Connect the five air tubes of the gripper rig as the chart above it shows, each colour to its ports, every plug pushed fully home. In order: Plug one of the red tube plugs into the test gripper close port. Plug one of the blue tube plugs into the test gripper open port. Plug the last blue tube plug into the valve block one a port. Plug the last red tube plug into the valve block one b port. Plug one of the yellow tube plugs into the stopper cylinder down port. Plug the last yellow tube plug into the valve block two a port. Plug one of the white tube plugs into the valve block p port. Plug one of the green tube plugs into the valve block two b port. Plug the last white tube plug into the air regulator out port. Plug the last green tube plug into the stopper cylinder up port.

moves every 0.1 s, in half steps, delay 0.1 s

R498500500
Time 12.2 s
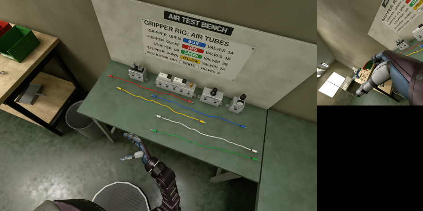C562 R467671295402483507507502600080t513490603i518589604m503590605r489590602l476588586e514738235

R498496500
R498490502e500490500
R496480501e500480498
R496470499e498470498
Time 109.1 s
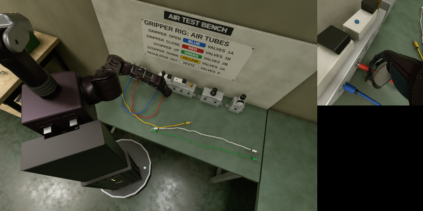C562 R513753413476586544585541466000t514532590i517548592m506538553r491536547l482535543e443675404

R498498510
R502498513i503487492
R503498517
R504498519
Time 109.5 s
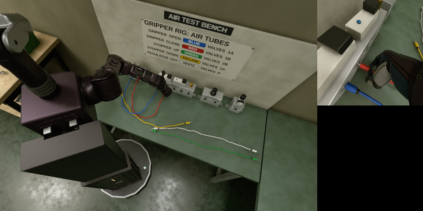C562 R513753414476587544585541466000t513532590i515547592m506538553r491536547l482535543e443675405

R504498521
R504498523
hold
R500498518
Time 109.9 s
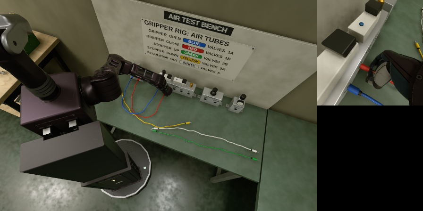C562 R513753415477587544585541465000t512532590i515547592m506538553r491536547l482535543e445674405

R500498518
R502498519
R501498515
R499500506
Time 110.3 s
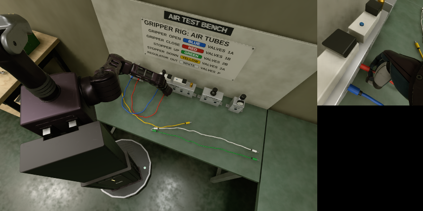C562 R513753415477587544584541465000t512532590i515548592m506538553r491536547l482535543e445674405

R496500497
R493500493
R494500491
R494498491t503509496i502490494
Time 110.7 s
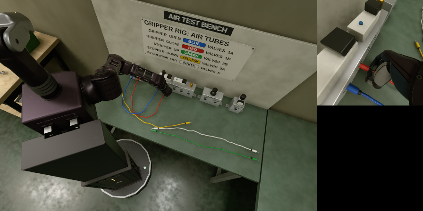C562 R513753415477586545585541466000t513532590i515547592m506538553r491536547l482535543e444675405

Rt502510495
Rt502511494i502488493
Rt502512493i502487491
hold
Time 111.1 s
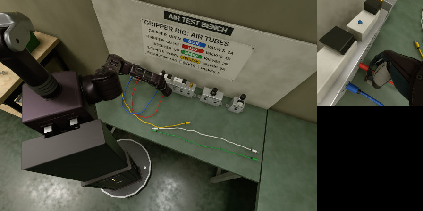C562 R513753414476586544585541466000t515532590i517547592m506538553r491536547l482535543e443675405

Ri502487492
Rt501511494i502489493
Rt501505497i501495496m500499503r500499502l500499502
Rt500496500i499504499m500499507r500499503l500498505
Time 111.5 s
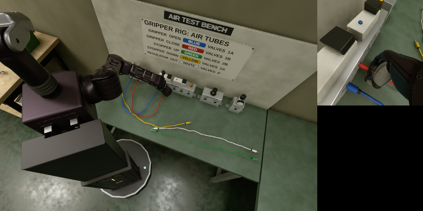C562 R513753414476586544585541466000t515532590i516547592m506537553r491536547l482535543e443675405

Rt500493501i499507500m500500507r500499504l500499504
Rt499493501i499507500m500500505r500499503l500499502
Rr500500502l500500501
Rt500498500i500501500m500500502r500500502l500500501
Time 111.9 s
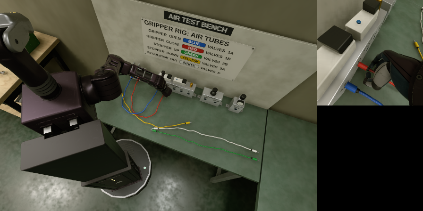C562 R512753413476586544585541466008t515525591i515554592m506537561r491534552l482533547e443675404

Rl500500501
R502490492i500499500r500500502l500500501
R508470481l500500501
R509452463
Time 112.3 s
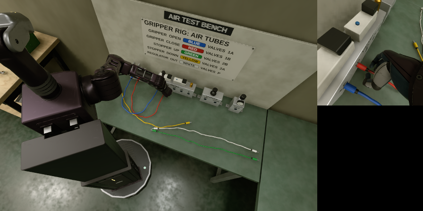C562 R513752412476586544585541466009t515524591i515554592m506537562r491534554l481533548e443675404

R510444441t500501500r500500501l501500501
R506444426
R504450419r500499501e513504498
R501462433e520498504
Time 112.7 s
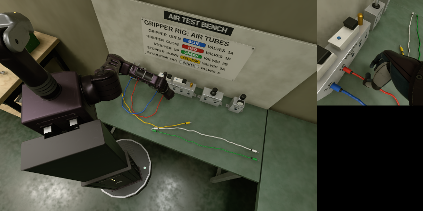C562 R515740400477587544585540466008t515525591i515554592m506537562r492534555l482533550e443674405

R499480465e515494505
hold
R498500500
hold
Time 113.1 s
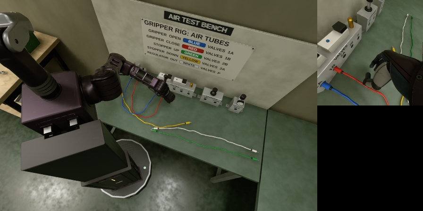C562 R515737393476586545585541466008t515525591i515554592m506537562r492534556l482533550e445673406

hold
hold
R500500498
hold
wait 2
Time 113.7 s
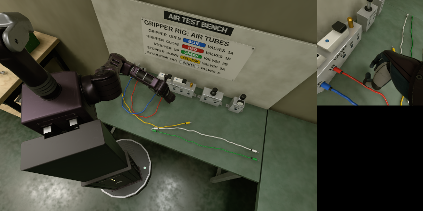C562 R515737393476586544585541466008t515525591i515554592m506537562r492534556l482533550e445674405

R500498498
R503502493498508502500
R509510477493518503500e507510495
R516516462489532504500e509520487
R525518446485544503500e515524485
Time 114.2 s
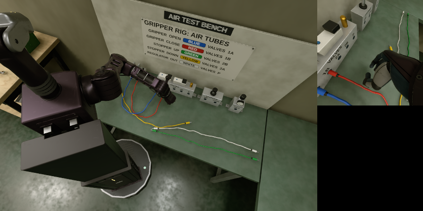C562 R517739390479587544581541457008t515525591i515554592m506537562r492534556l482533550e446674405

R534518431480554500500e522524482
R540516422477560493500e522526480
R545510417476562487500e525526478
R547504417475560481500e525526478
